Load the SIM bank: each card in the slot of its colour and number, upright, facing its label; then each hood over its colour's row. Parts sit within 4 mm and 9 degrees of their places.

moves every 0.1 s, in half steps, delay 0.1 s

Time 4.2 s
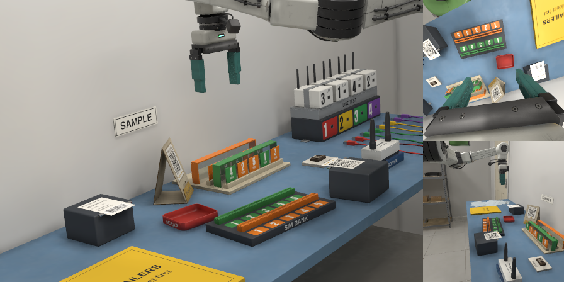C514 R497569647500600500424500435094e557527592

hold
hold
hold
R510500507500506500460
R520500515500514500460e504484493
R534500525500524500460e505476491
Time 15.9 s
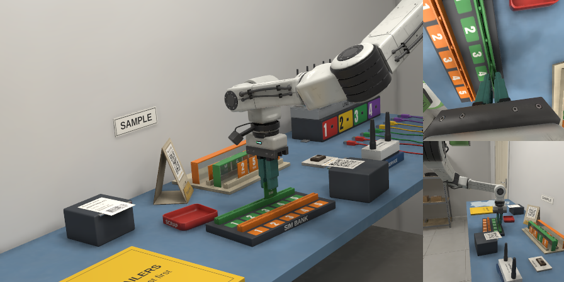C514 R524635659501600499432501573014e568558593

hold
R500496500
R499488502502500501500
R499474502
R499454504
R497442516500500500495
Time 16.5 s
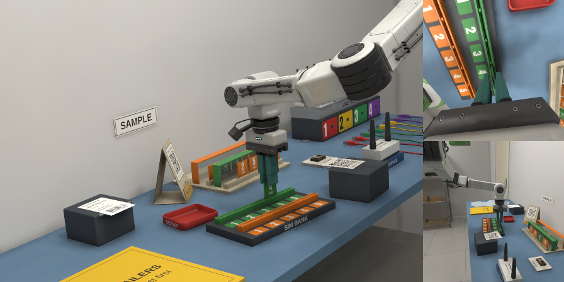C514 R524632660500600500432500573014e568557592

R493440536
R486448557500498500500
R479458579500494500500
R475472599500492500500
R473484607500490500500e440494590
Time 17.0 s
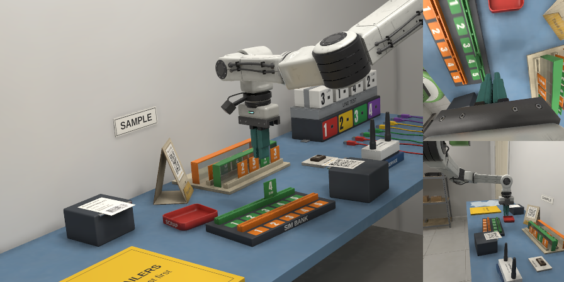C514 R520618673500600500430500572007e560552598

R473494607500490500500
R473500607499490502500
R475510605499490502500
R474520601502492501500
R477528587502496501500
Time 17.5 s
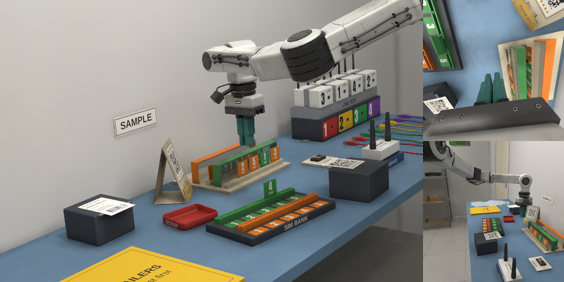C514 R513619701500600499424501565007e546552624

R482538564
R489540541499498502500e498510547
R494534519e500508525
R498520508
R500510500
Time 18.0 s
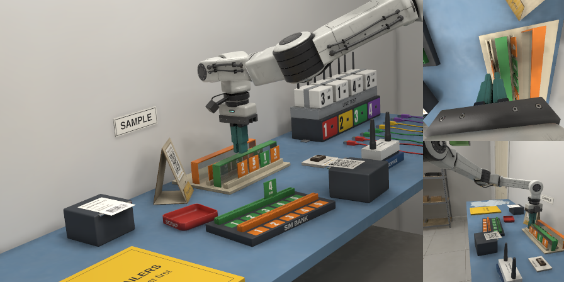C514 R509627714500600499423501563007e544555640

hold
hold
hold
R500502500
R500508500
R501516498
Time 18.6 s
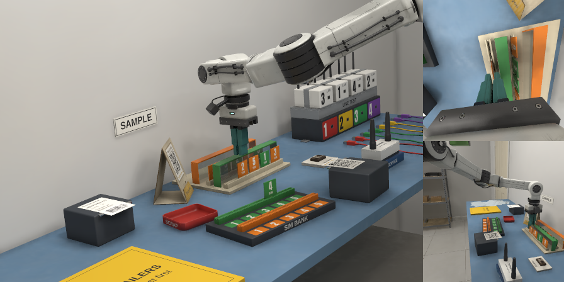C514 R509629714500600500423500564007e544556640

R501522498
R501530498
R502536501
R500530500
R500520500
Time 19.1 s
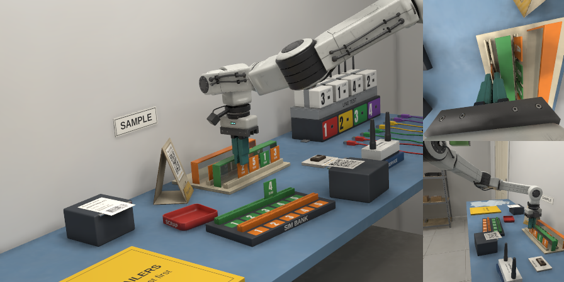C514 R509636714500600499423500564007e545559642

R500510500
hold
hold
R500498500502500501493
hold
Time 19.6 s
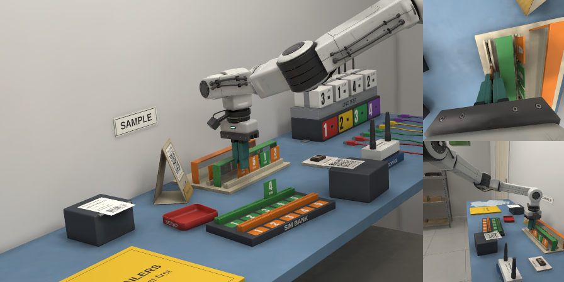C514 R509638714500600500423500564007e546560642

hold
hold
R500496500
R500486500
R500472500
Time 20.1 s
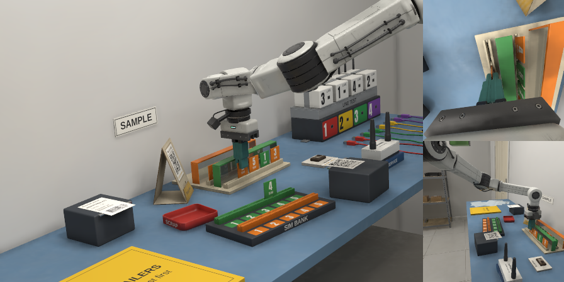C514 R509637714500600500423500564002e546560642

R501450498
R500430494e485460483
R503418478e487458467
R506418456499502497500e493460450
R508430427
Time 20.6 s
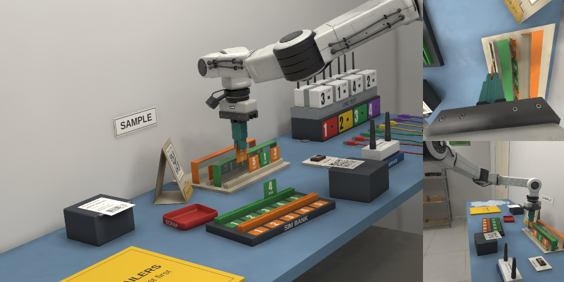C514 R509622710499600500423499564002e543553637

R507444406500504500500
R509462392500506500500
R511476386498506499500
R511488384499506497500e543492402
R510494382501506498500e549490404
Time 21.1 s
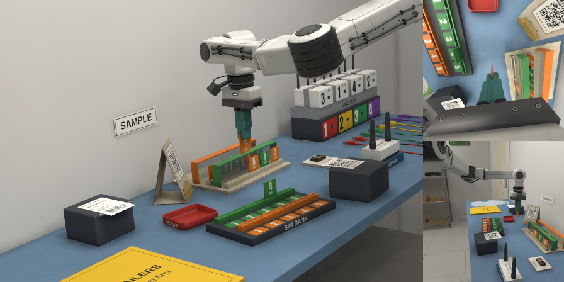C514 R512610685499600500426500567002e549548614

R510498382500508500500e554490408
R510500382500508500500e558492416
R510504382498506499500e563494421
R510510382500506500500e566498429
R511520386e569502436
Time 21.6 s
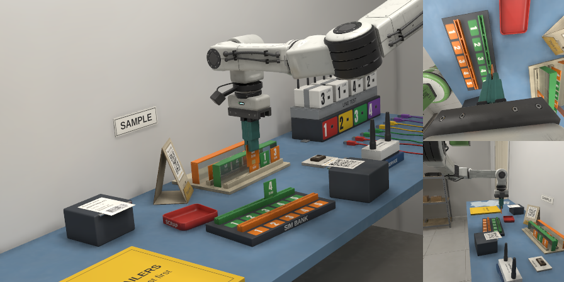C514 R515611654500600500430500571002e564546590

R511530390500504500500e565504445
R509542406
R506554427498502499500
R503560457
R502556480
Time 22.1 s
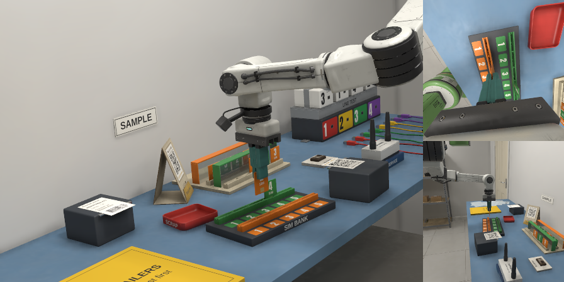C514 R517621630500600500432500573002e580549578

R502542494
R501528498
hold
R499504502
hold
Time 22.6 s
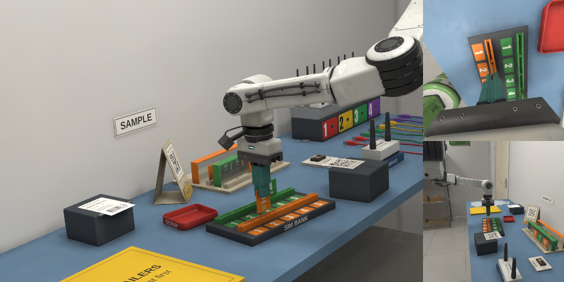C514 R518629628500600500432500573002e582553579

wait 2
R500502500
R500506500
R500510500
R500510500
R500510500
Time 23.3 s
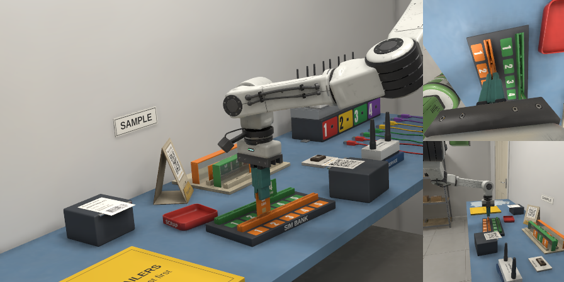C514 R517631628500600500432500573002e582554579

R500510500
R500510500
R500510500
R502510501
R502510501
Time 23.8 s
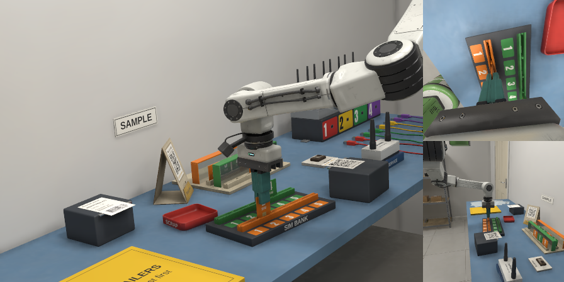C514 R517634628500600499432500573002e582555580

R502512501
R499514502
R499512502
hold
hold
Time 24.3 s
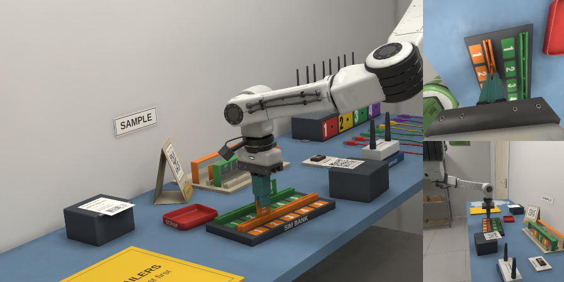C514 R517635628500600500432500573002e582557580

R500500500
hold
hold
hold
R500500500500500500512
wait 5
R500496500
R502488501
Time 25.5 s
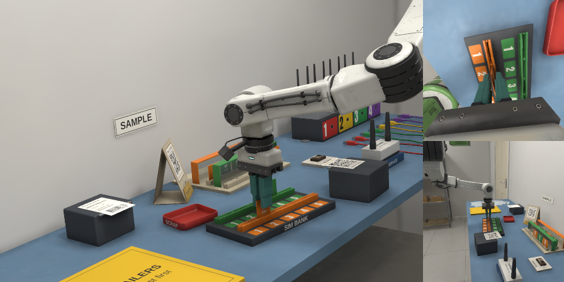C514 R517635628500600500432500573014e582557580

R501474503
R500454506
R500442521502500501495
R501442542
R501450570500500500500
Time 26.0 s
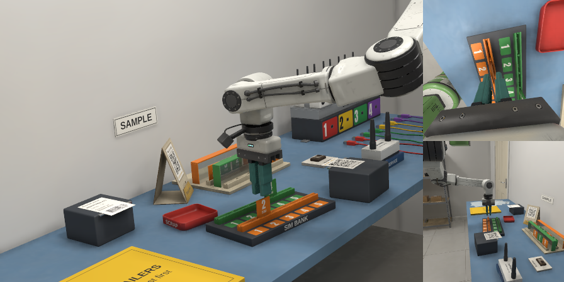C514 R517627630500600500432500573014e581553579

R502460593498498499500
R502472606500496500500
R501482611500496500500e438500556
R501490611500494500500e438502564
R502496614500494500500e440506571
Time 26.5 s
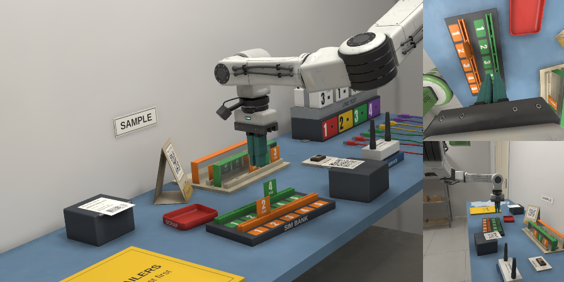C514 R517618653500600500430500572007e568551588

R502498614500494500500
R502498614500494500500
R502500614502494501500
R502502614502494501500
R502502614500494500500
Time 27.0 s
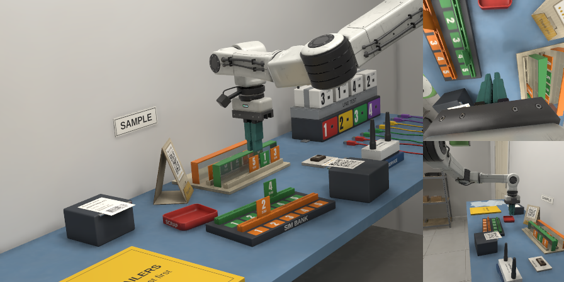C514 R517617683500600500427500568007e553553609

R502506614500494500500
R501512609e471500598
R500518605502496501500
R502526595
R502536574
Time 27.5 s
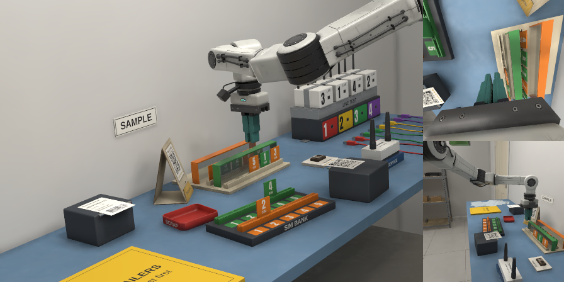C514 R517619712500600500423500564007e544555635

R501536549
R501530523
R500520508
R499510502
hold
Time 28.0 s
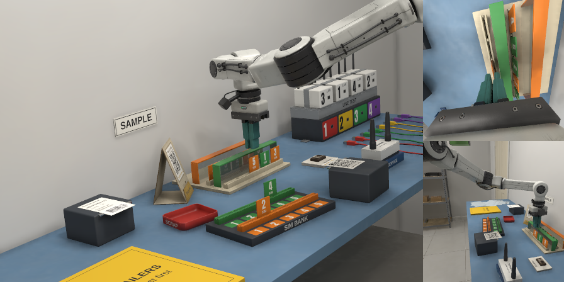C514 R517628724500600500423500564007e545558646

hold
hold
R501502498
R501508498
R501516498
R500522500
